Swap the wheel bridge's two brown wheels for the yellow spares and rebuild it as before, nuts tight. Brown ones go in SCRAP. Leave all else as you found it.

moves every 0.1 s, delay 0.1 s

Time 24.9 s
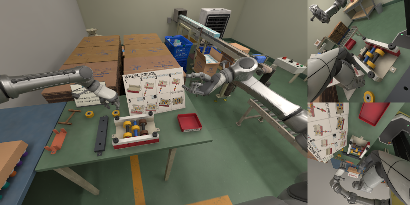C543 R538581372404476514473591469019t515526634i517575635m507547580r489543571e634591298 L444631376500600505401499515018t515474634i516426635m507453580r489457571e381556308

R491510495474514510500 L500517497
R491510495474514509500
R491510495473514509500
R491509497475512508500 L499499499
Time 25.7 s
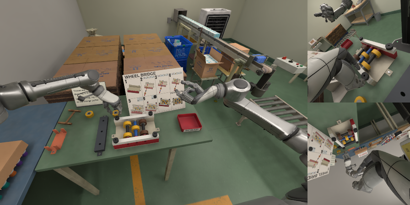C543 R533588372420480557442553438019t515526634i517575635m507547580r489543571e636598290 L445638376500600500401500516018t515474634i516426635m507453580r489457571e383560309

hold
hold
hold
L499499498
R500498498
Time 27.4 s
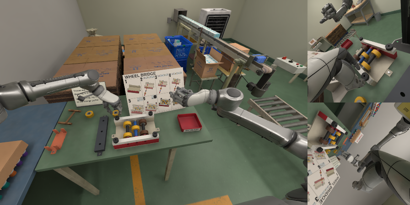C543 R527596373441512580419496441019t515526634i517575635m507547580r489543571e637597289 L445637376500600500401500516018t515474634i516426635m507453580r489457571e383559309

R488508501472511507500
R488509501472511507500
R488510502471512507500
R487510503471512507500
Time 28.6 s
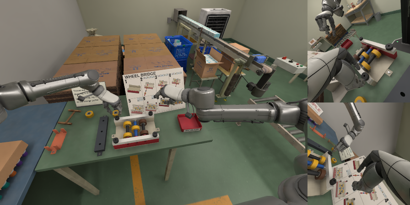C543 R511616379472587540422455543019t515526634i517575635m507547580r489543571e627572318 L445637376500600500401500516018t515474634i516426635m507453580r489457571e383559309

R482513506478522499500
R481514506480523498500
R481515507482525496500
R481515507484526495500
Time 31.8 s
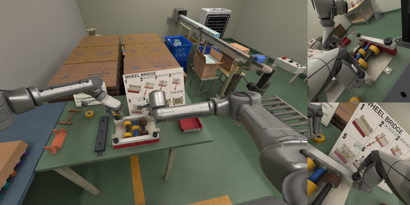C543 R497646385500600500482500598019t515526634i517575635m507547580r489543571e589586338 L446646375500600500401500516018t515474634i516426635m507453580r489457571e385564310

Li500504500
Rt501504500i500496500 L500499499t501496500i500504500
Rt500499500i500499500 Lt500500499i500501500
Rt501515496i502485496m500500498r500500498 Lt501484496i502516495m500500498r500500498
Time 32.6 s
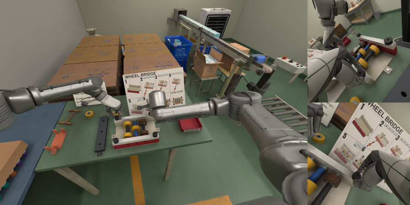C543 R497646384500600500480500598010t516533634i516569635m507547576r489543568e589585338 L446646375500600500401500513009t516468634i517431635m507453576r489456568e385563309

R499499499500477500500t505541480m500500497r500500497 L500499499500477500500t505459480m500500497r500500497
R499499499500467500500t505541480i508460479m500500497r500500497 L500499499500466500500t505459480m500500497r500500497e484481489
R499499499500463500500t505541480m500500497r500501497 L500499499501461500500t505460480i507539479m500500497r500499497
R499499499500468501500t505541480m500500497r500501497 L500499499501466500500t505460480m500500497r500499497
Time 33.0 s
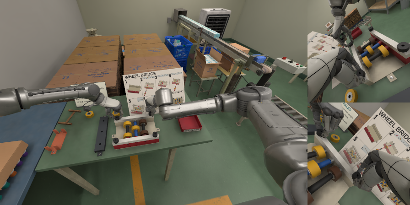C543 R497647385501600500440500580009t516533634i516570635m507547572r489544564e596578338 L446647376499600499406499467009t516467634i517431635m507453572r489456564e378555305

R499499499499476501500t505541480m500500497 L500499499501474499500t505460480m500500497e505467504
R499499498499480500500t504541480m500500497r500501498 L500499499500479499500t505460480m500499497r500499498e504482503
R499499498500481500500t504541480m500501498 L501499498500481499500t505460481
R499499498500481500500t503537483i507463482m500501498r500501499 L501499498501480499500t505459481r500499499
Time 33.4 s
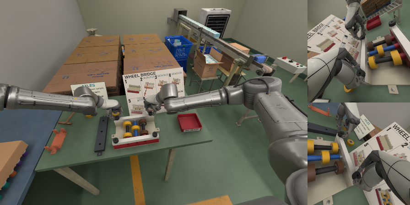C543 R497646385501600500416500555009t516533634i516569635m507548569r489545561e597569340 L445646375500600499422499437010t516468634i517431635m507452568r489455561e377547304

R499499497499479500500t504541480i508460479r500502499e488468510 L501499498501477500500t505459481m500499499r499499499
R499499497499476500500t504541480 L501499498500474500500t505459480
R500499498499474500500t504541480 L500499499501472499500t505459480
R500499498500473499500t504541480e478485509 L500499499501470500500t505459480
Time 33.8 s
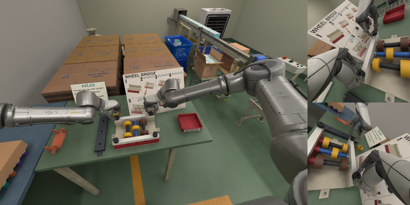C543 R497646385500600500403500522010t516533633i516570635m507548567r489547560e591553344 L446646375500600499451500413010t516468634i517431635m507451568r488454560e371564297

R499499498500470499500t504540480e488523503 L501499499501467500500t505459480
R500499498499463499500t504541480e488544500 L501499499500461500500t505460481
R501499497499458500500t504541480 L501499499500462500500t505460481
R500499497499454500500t504541480 L501499499500477501500t505460481
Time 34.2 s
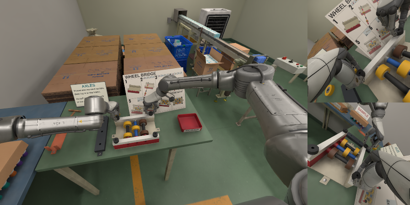C543 R497647385500600501404500471010t516533633i517570635m507548567r489547560e585566345 L446647375501600500502500400010t516467634i517431635m507451568r488454560e375576297

R500499497499455499500t504540480 L500499499500492501500t505460481
R500499497499471499500t504541480 Lt505460481
Rt504540480 Lt505459481i507539480
Rt504541480 L501498499t505459481
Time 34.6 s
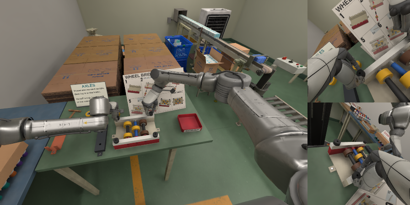C543 R497647385500600500426500433010t516533634i517569635m507548567r489547560e574570347 L446647375501600500508500400010t516467634i517431635m507451568r488454560e376577298

R502499497t504541480 Lt505460481
Rt502530488i505471488 Lt504470489i505529488
Rt500509498i501491498 L501499499t501491498i501509498
R502500497t500499500i499500500 L500500499t500500499i501500500
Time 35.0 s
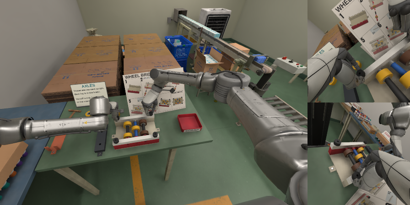C543 R497646385500600500426500433011t515532634i518569635m507548567r489547560e574570347 L446646375500600500508500400011t515468634i516431635m507451567r488454560e376577298

Ri499501500 Lt500500499i501499500
Ri500501500
Rt500501499 Lt500500501i500500499
Rt500499499i500503499 Lt500502500i500497500
Rt500498499i500504499 Lt499503500i500496500
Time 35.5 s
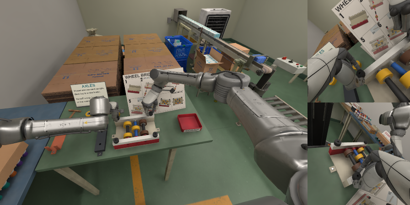C543 R497647384500600500426500433015t515529634i517572635m507548567r489547560e574570347 L446647375500600500508500400014t515470634i517429635m507451567r488454560e376577299

R502499499t500498500 L501499498
R504498503i500501500 L502498494t500503500i500499500m500501503r500501503
R508497504t500498501i500499501m500499506r500498505e496497502 L500498489m500501506r500501506
R516498497r500497507 L489498487t500501500i499501500m500500506
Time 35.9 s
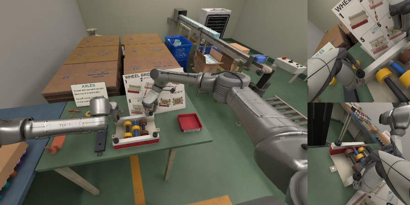C543 R498647385500600500426500433019t515527633i517577635m507548568r489547560e574570347 L446646374500600500509500400020t515474634i517424635m507452569r488455562e375577298

R524498492501500500500m500499506r500498505 L481499485m500501506r501501505
R523499497i501492499 L487499482i500508500
R516499507i500492499 L499499482i500506500m500500502
R504499517i500499500m500500502r500500502 L512500486i500501500m500500502r500501502
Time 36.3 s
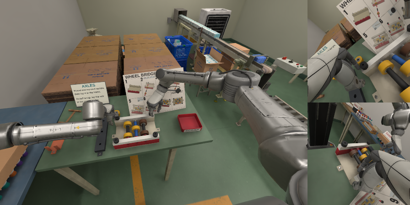C543 R506646385500600500426500433018t515526634i517574635m507547575r489544566e581569346 L441646368500600500508500400019t515474634i516426635m507453576r489456568e370577292

R494500523m500500502r500499504 L521500491t500499501i500499500m500500502r500501502
R483500520i500502500m500499503 L527500501m500500502r500500502e518506518
R476499513i499504501m499500502 L527500510i500496500m500500502r500500501e521504521
R479500501i498507501m499500502 L515500515i500494501e516501516
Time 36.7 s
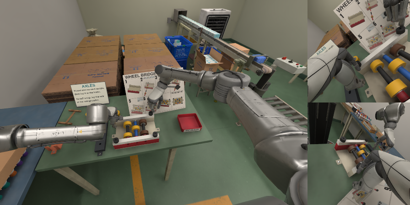C543 R502646394500600500426500433016t515526634i517570634m507546577r489543570e567570348 L450646366500600500509500400017t515474634i517428635m507453578r489456570e376579298

R486499490m500501502 L502498515i500498500r500500501
R497498480i500501500r500500501 L489497511
R506497474i500499500e523496498 L479498507m499500501
R517498476m500500501e527495497 L473499498i499500500
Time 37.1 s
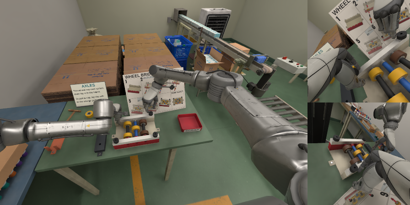C543 R498646389500600501426501433021t515526634i515578636m507547579r489543571e573569347 L450646372501600500508500400019t515474635i517424636m507453579r489456571e376578298

R525499484i502494499e526498495 L472500488
R523499496i502491499e514501497 L484500482i499508499
R516500507i501492499 L499499483
R505500518i500499500 L512500487i500502500
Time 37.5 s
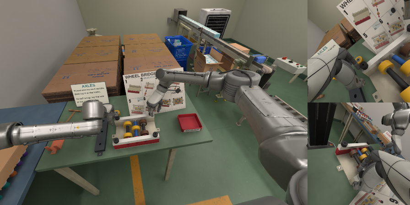C543 R506646385500600501426501433019t515526634i517574635m507547580r489543571e581568346 L441646368500600500508500400018t515474635i516425635m506453580r489456571e370577293

R494499523 L522500491
R483499520 L528500500i501499500e518507517
R476500513i498505501 L528500509e521504521
R479501501i498507501 L515500515i500494501e516501516
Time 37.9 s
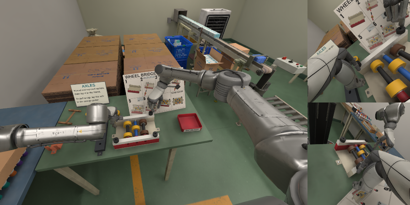C543 R502646394500600500426500433017t515526634i517570635m507547580r489543571e567570348 L450646366500600500509500400017t515473635i517428635m506453580r489456571e376579298

R486499490 L502499515i499498501e507498508
R497497480i500501500 L488498511i499500500
R507497475i500499500 L479498506
R517499477e528497495 L473498498
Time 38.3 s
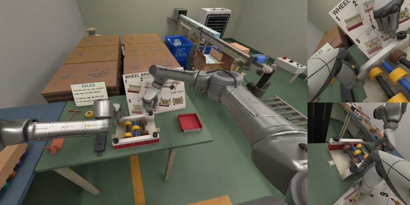C543 R498646389500600500426501433021t515526634i515579636m507547580r489543571e573569347 L450646372501600500508500400019t515473635i517423636m506453580r489456571e376578298

R525500483i502493499e525496496 L472499489
R523499495i502490499 L484499482i500508499
R516500507i501491499 L499499482
R505500518i500499500 L513500487i500502500
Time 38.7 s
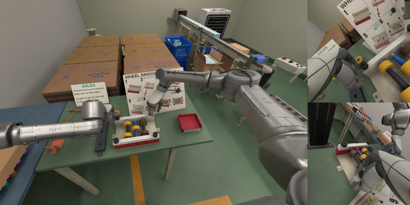C543 R506646385500600501426501433019t515526634i517574635m507547580r489543571e581568346 L441646368500600500508500400018t515473635i516425635m506453580r489456571e370577292

R495500523 L522500492
R483499520 L527500500i500499500e517506517
R476499513i499505501 L527500509e521504521
R478500502i498507501 L516500515i500494501e516502516
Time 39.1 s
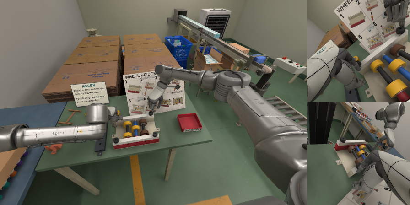C543 R502645394500600500426500433016t515526634i517570635m507547580r489543571e567570348 L450646366500600500509500400016t515473635i517428635m506453580r489456571e376579298

R486499490 L502499515e508499508
R497498480i500501500 L488498511i500499500e498495500
R503498475i500499500 L482497509i499501500
R502499479 L485498509
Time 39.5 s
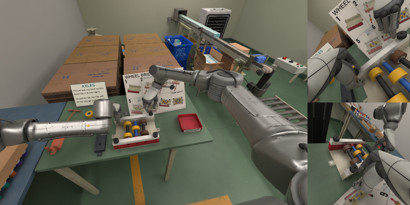C543 R498646389500600500425501433020t515526634i515578636m507547580r489543571e572569347 L450646372500600500508499400019t515473635i517423636m506453580r489456571e377578298

R499499486 L490499508
R498499493i501496499 L496499505i499504500
Li500502500
Ri500499500 Li500501500
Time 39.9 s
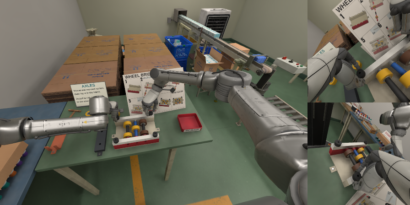C543 R497645384501600500426501433019t515526634i516574635m507547580r489543571e574569347 L446646375500600500509500400018t515473635i516425636m506453580r489456571e376577299

Ri500501500
R500499498
hold
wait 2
R503499502 L502499494
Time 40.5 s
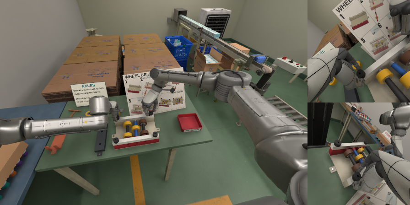C543 R497646384500600500426500433019t515526634i516575635m507547580r489543571e574569347 L446645375500600500509500400018t515473635i516425636m506453580r489456571e376577298

R507499504e494499502 L501499489
R516499498 L490499487
R524499492i500498500 L480500485
R524499495 L485500482i501507499
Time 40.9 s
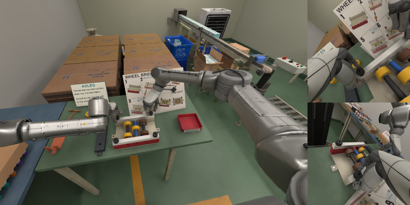C543 R501646384500600500426500433022t515526634i516581636m507547580r489543571e579568346 L443646371500600500508500400020t515473635i516420636m506453580r489456571e372577294

R517499506i500493500 L498499483i501506499
R505499517i500498500 L511499486i500501500e503502503
R495500523 L520500491e510504510
R484499520i500501500 L527500500e517506517
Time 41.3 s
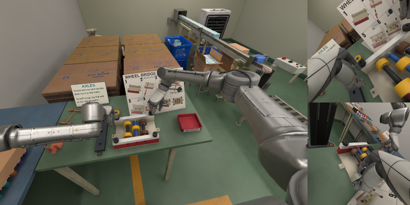C543 R506645389500600500426500433017t515526634i517572635m507547580r489543571e576569347 L443645365500600500509500400017t515473635i516427635m506453580r489456571e371578294

R476499514i499505500 L528500508i500496500e521506520
R478501503i498507501 L517500514i499494501
R484500491i499506501 L503499516
R495498480i500501500 L489498512i500499500
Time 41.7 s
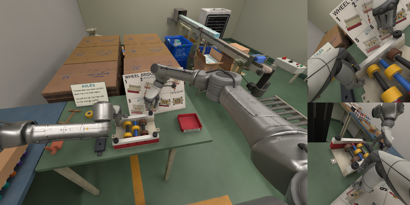C543 R498646393500600500426500433019t515526634i516575635m507547580r489543571e567570347 L452646369500600500509500400018t515473635i516425636m506453580r489456571e378579299

R506497474i500499500e523496498 L480498507i500501500
R517498477e528495496 L474498499
R525499483e527498495 L472499489i499505499
R523499494i502491499e515501497 L483500483i499508498
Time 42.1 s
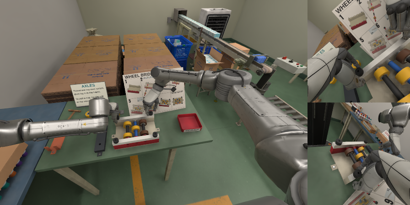C543 R501645384500600501426501433022t515526634i515581636m507547580r489543571e579567346 L443645371500600500508500400021t515473635i516419637m506453580r489456571e372577294

R516499506i501492499 L497499482i500507498
R506500517i500498500 L511500486i500501500
R496500523i500501500 L521500490
R484499521 L527500499e517505517
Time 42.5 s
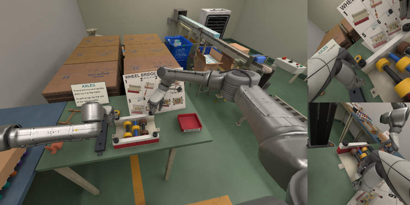C543 R506646389500600500426500433017t515526634i517572635m507547580r489543571e576569347 L443645366500600500509500400017t515474635i516428635m506453580r489456571e372578294

R476500514i499505500 L528500509i500496501
R478500502i498507501 L516500515i499495501
R484499491i498507501 L503499515
R495497481i499502500e509497500 L489497511i499500500
